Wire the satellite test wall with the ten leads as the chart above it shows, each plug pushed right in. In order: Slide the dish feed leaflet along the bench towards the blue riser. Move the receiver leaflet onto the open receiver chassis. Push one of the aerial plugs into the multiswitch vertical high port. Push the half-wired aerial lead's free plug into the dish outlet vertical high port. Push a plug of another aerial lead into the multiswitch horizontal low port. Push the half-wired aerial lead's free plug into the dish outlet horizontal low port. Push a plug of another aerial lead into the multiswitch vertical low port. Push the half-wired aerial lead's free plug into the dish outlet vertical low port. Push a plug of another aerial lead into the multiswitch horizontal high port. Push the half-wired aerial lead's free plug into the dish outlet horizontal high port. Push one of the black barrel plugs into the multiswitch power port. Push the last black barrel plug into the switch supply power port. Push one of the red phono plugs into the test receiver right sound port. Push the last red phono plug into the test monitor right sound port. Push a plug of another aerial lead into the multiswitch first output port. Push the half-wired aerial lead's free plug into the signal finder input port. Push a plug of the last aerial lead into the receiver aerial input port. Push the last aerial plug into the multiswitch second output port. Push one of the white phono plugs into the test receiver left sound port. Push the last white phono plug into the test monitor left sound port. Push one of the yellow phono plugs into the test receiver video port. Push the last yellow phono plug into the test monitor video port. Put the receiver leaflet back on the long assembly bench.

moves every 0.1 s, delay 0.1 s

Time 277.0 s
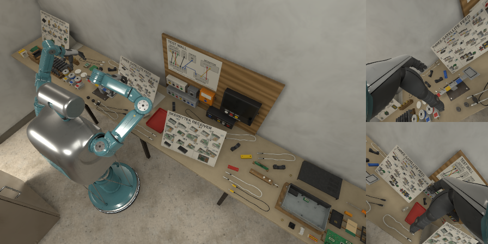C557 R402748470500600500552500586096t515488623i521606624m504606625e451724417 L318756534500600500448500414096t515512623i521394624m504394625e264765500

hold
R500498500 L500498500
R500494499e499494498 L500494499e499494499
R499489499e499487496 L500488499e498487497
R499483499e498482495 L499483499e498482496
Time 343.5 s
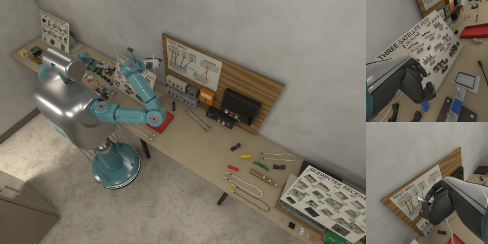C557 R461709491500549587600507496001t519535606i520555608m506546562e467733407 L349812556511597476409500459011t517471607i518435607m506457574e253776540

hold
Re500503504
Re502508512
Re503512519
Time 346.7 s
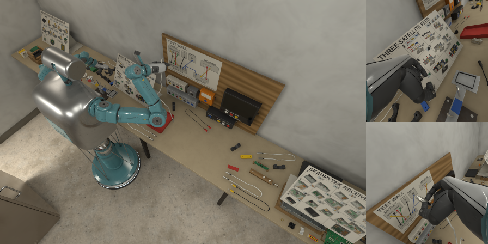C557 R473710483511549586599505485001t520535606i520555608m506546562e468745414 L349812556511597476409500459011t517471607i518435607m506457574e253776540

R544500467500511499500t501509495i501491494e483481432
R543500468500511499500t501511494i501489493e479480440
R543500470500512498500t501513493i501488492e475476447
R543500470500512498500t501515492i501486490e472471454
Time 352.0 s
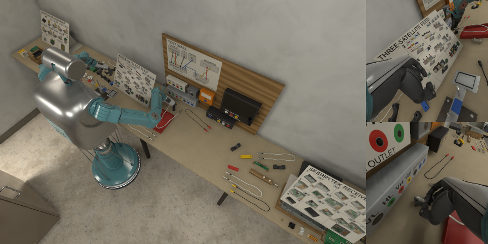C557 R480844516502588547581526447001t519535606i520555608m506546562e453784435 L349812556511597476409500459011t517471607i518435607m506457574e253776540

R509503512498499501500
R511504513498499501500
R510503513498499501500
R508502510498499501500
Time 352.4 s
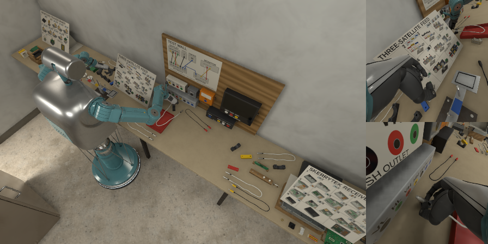C557 R483846520500590544581526448001t519535606i520555608m506546562e452783441 L349812556511597476409500459011t517471607i518435607m506457574e253776540

R505501506t501508496m500500501
hold
hold
hold
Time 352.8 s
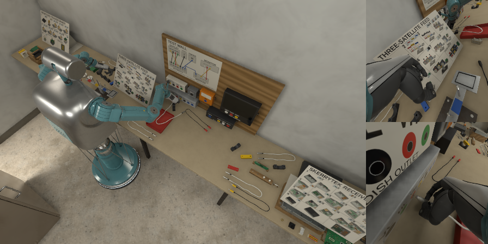C557 R485846523499590543581526448001t519535606i520555608m506546562e450783445 L349812556511597476409500459011t517471607i518435607m506457574e253776540

hold
hold
hold
hold
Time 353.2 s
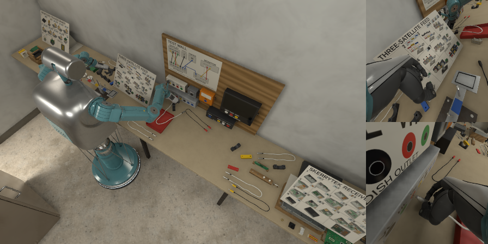C557 R485846523499590543581526448001t519535606i520555608m506546563e450783445 L349812556511597476409500459011t517471607i518435607m506457574e253776540

hold
hold
hold
hold
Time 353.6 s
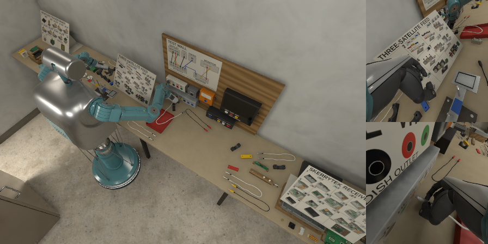C557 R485846522499590543581526448001t519535606i520555608m506546563e450783445 L349812556511597476409500459011t517471607i518435607m506457574e253776540

R501499501
R501499503
R501499504
R502499504
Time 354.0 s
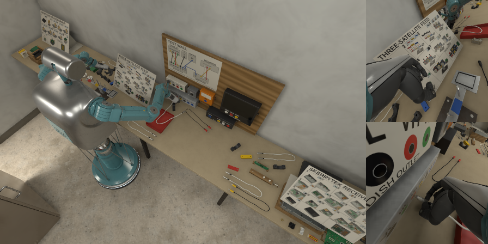C557 R485846523499590543581526448001t519535606i520555608m506546563e450782445 L349812556511597476409500459011t517471607i518435607m506457574e253776540

R503500504
R503500504
R502497504
R502494505t502509496i501491494
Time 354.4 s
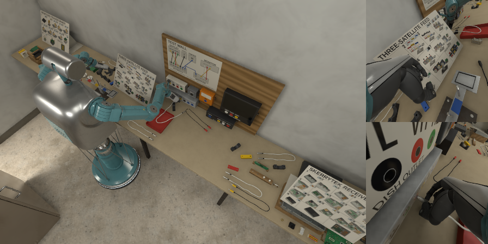C557 R486846525499590543581526448001t519535606i520555608m506546563e450782447 L349812556511597476409500459011t517471607i518435607m506457574e253776540

R501495505t502511495i501489493
Rt503513493i501487491
Rt503514492i501485489
Rt504516491i504484489
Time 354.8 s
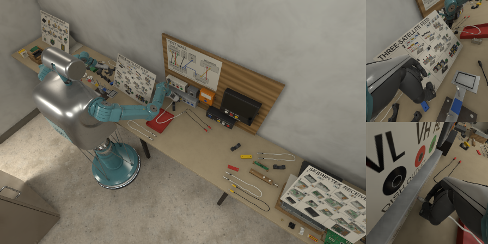C557 R486844525499590543581526448000t518535606i519556608m506546563e450781448 L349812556511597476409500459011t517471607i518435607m506457574e253776540

Rt504518490i504483488
R502499502501499500500
R503499503501497499500
R504499505
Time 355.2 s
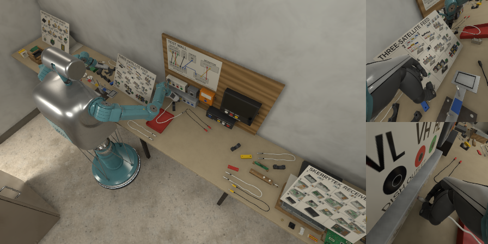C557 R486844525498590543582526449000t518535606i519556608m506546563e450781448 L349812556511597476409500459011t517471607i518435607m506457574e253776540

R504498506
R505497508
R505497509
R504496508
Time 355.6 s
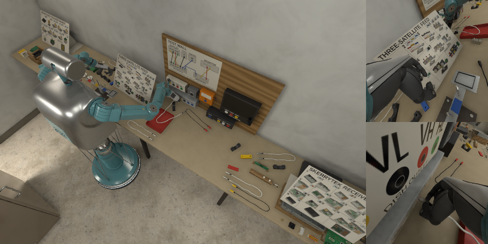C557 R487844526498590543583525450000t518535606i519556608m506546563e450781449 L349811555511597476409500459011t517471607i518435607m506457574e253776540

R503496507
hold
R502498505
hold
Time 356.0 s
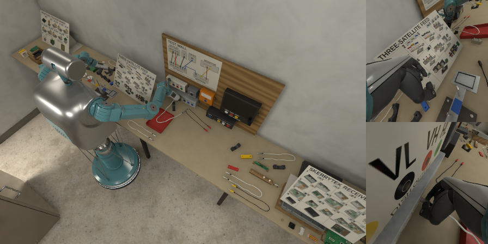C557 R488844527498590543583525450000t518536606i519556608m506546563e449781450 L349812556511597476409500459011t517471607i518435607m506457574e253776540

R501499504
hold
hold
R502498504
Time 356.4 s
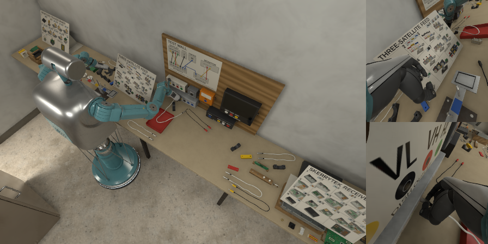C557 R488844527499590543583525450000t518536606i519556608m506546563e449781450 L349812555511597476409500459011t517471607i518435607m506457574e253776540

R502498505
R502498505
R503498506
hold
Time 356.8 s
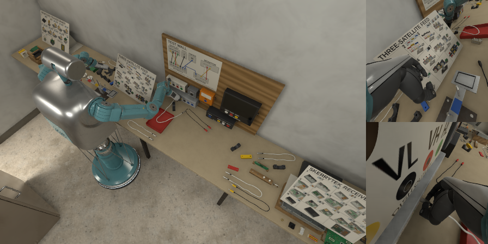C557 R488844528498590543583525450000t518536606i519556608m506546563e449781451 L349811555511597476409500459011t517471607i518435607m506457574e253776540

R503498505
R502498503
R501498501t503513493i503486491
R500498499t501505498i501495497
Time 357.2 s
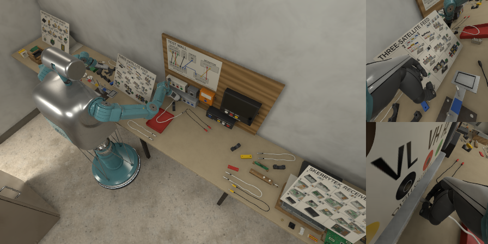C557 R488844527498590544583526450000t518536606i519556608m506546563e449781450 L349812556511597476409500459011t517471607i518435607m506457574e253776540

R499498497t500499500i500501500
hold
R499499498t500498500i500502500
R499496495t500497501i500503500
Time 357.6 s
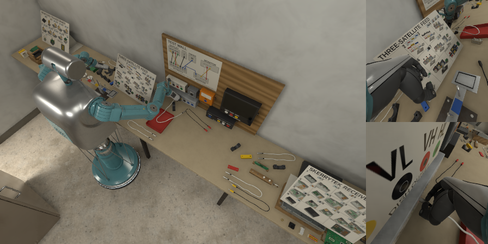C557 R488844527499590544583526450002t518534606i518557608m506546563e450781449 L349812556511597476409500459011t517471607i518435607m506457574e253776540

R497492491500499500500t499494500i499508499m500499502e508496488
R493486484500498500500t499495501m500498506
R489482477500496501500t499497500i499505500m500498507
R483481468500493501500m500499507
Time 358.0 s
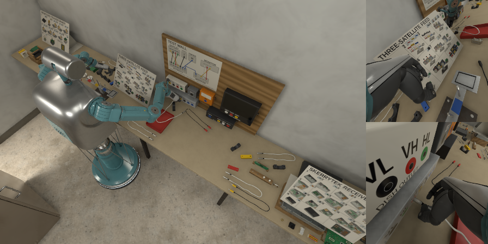C557 R485839522498590544584525452010t518529607i518564607m506544566e453780443 L349812556511597476409500459011t517471607i518435607m506457574e253775540

R479480463499492500500t500500499m500500506
R485484461497495499500
R496491462494499498500e509489471
R516501465489508496500m500500501e505493490
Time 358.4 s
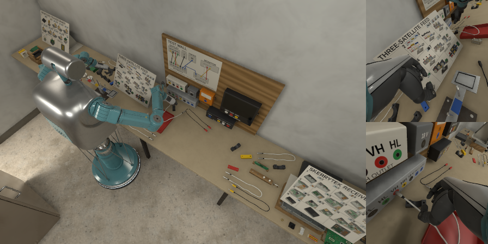C557 R479832506496591541588523458011t518529606i517565608m506543573e458778425 L349812556511597476409500459011t517471607i518435607m506457574e253775540

R534510470485517494500e500499509
R538518477485519494500e496504521
R533521482487517495500e494506524
R522519488491512497500
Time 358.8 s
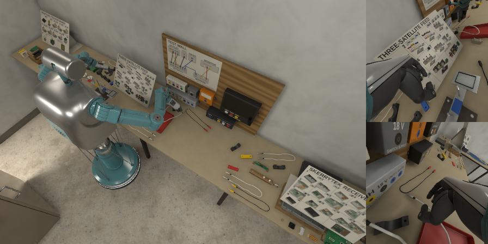C557 R494838492511597520576505435011t518529606i517565608m506543574e458777429 L349812556511597476409500459011t517471607i518435607m506457574e253775540

R511515494495506498500
R504508498
hold
hold
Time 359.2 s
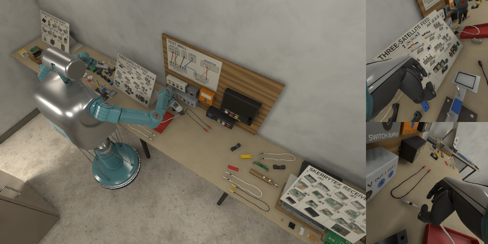C557 R497842490513598515572500431011t518529606i517565608m506543574e457779432 L349812556511597476409500459011t517471607i518435607m506457574e253776540

R504505504
R508511509500501499500
R512517513
R514521515501500499500
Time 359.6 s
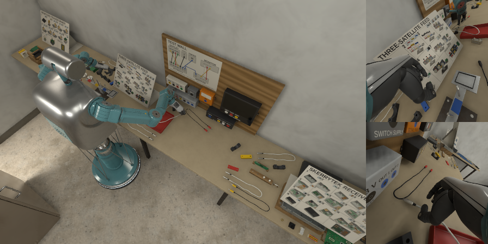C557 R499845493514598514571500430011t518529606i517565608m506543574e456779435 L349812556511597476409500459011t517471607i518435607m506457574e253775540

R511520511501500499500
R507516507t500503500i500497500
R503513503t500505500i501495500
R500511501i501495500
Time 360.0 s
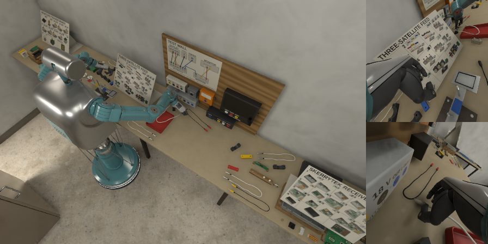C557 R504853497515598515571500430009t518530606i518564608m506543574e451782444 L349812556511597476409500459011t517471607i518435607m506457574e253776540

R500507499i501495500
R500503500i500495500
Rt500501500i500495500
Rt500498500i500499499
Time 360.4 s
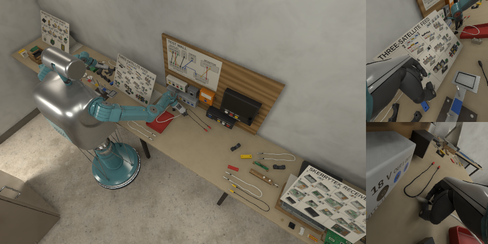C557 R503856497515598515571500430002t518534606i518558608m507543574e450783446 L349812556511597476409500459011t517471607i518435607m506457574e253775540

Rt501505497i502494496m500500499
Rt502513493i503488492m500500497
Rt502518489i503484489
Rt502517490i503485490m500500497
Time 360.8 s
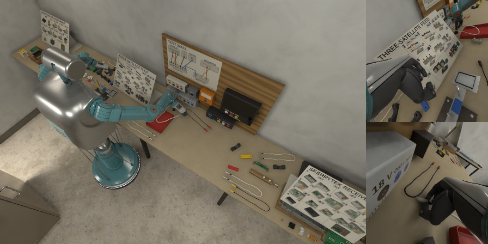C557 R503856497515598515571500430000t518535605i519556607m507543571e450783446 L349812556511597476409500459011t517471607i518435607m506457574e253776540

Rt502518490i504483490m500500497
Rm500500497
Rm500500497
R500498500m500500497
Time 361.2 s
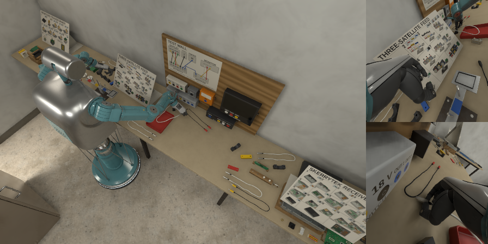C557 R503856497515598515571500430000t518535606i519556607m507543568e450783446 L349812556511597476409500459011t517471607i518435607m506457574e253775540

R500494500
R498487500t502518489m500500497
R495480501502498500500
R487470503505494501500e516491473
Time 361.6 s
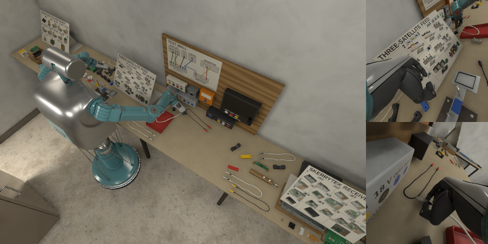C557 R503852497515598516572500430000t518535606i519556608m507543565e451782444 L349812556511597476409500459011t517471607i518435607m506457574e253776540

R478462504507490502500m500501498e519487465
R467456506509486503500
R460454508511483505500
R458454510512482506500
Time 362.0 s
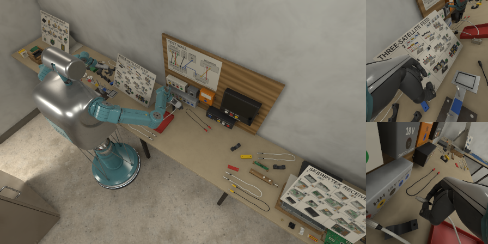C557 R492835500509595529582510444000t518535606i519556608m507544563e458777431 L349812556511597476409500459011t517471607i518435607m506457574e253776540

R461457512512484507500
R474466518509491506500
R489477525506500504500e501495515
R504488531503508503500
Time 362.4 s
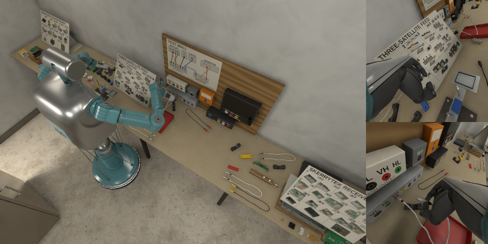C557 R477817508496589545589524460000t518535606i519556608m507544563e461772425 L349812556511597476409500459011t517471607i518435607m506457574e253775540

R515495532501512502500
R515499526501511501500
R511499517500508500500
R506499507500505499500
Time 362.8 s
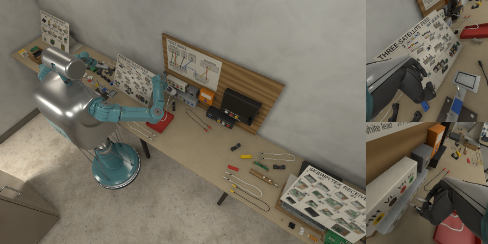C557 R483816519500589546582526449000t518535606i519556608m507544563e459773436 L349812556510597476409500459011t517471607i518435607m506457574e253775540

R502500502
hold
hold
hold
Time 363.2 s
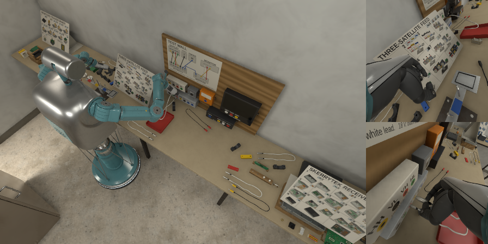C557 R484816520502589546580526446000t518535606i519556608m507544563e458773439 L349812556511597476409500459011t517471607i518435607m506457574e253775540

hold
R502499504
R505499509500501500500
R506499511500502500500
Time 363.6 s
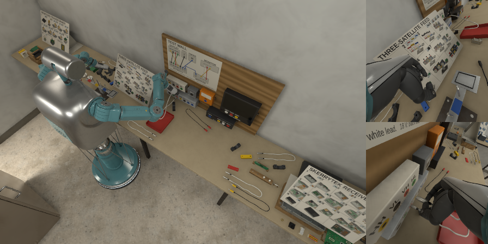C557 R485816522502589546580526446000t518535606i519556608m507544563e458773441 L349812556511597476409500459011t517471607i518435607m506457574e253775540

R506500510500502500500
R504499506
hold
R500500500
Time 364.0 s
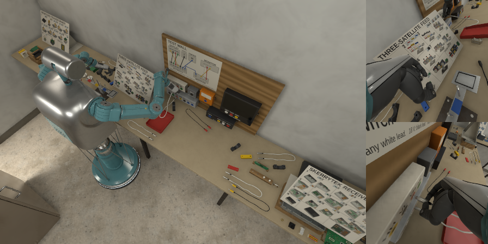C557 R486816525503589546579526445000t518535606i519556608m507544563e457772445 L349812556511597476409500459011t517471607i518435607m506457574e253775540

hold
hold
hold
R501501501
R502501502
